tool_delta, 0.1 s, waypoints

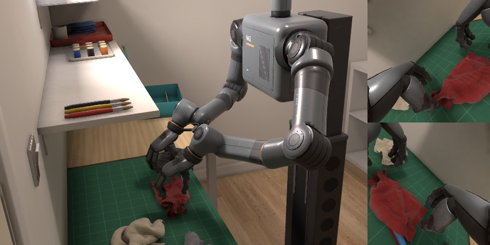R -115 721 1348, -2 100 0, -90 -2 -43, 41, tips 17 20 124, 26 77 125, 6 77 125, -15 76 121. L -74 714 1166, -5 100 1, 100 5 5, 49, tips 17 -14 124, 26 -79 125, 6 -80 125, -16 -80 121. Base. Camera 1581, -2 38 93, 100 6 0

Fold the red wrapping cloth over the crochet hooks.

R498484510499500497495t500504500i500498500m500498500r500495500 L500500500500500500501t500500500i500500500m500501500r500500500 B500500500
